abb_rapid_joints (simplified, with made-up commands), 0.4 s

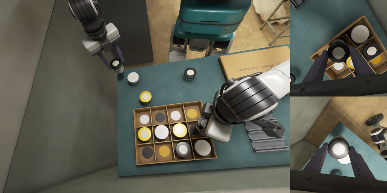R joints 82 78 -74 115 -88 99 -13, 381 -380 938, 0 0 -100, -76 65 0, 56. L joints 93 4 -88 52 -89 94 -52, 573 36 929, -1 0 -100, 98 -18 -1, 56. Torso joints 331. Base. Camera 691 -84 1425, -33 -22 -92, -25 96 -14
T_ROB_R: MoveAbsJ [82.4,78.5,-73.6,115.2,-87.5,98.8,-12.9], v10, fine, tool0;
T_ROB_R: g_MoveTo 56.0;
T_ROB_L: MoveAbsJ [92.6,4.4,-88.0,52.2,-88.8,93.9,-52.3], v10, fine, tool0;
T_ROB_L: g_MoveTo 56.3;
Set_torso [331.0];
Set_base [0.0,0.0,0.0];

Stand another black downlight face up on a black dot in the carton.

T_ROB_R: MoveAbsJ [82.4,78.5,-73.6,115.2,-87.5,98.7,-13.0], v10, fine, tool0;
T_ROB_R: g_MoveTo 47.0;
T_ROB_L: MoveAbsJ [92.7,1.6,-88.1,47.9,-89.2,93.4,-53.8], v50, fine, tool0;
T_ROB_L: g_MoveTo 47.0;
